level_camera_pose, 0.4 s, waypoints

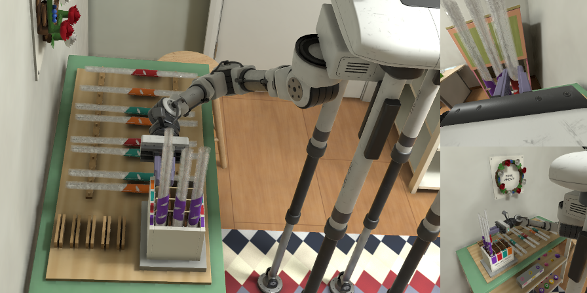R 19 1120 1053, 6 -1 -100, -100 0 -6, 17. Base. Camera 1366, 9 69 72, 99 -13 0
R505780513506499400400500494017 B500500500

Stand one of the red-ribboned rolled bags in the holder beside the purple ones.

R505783513506500400400500494033
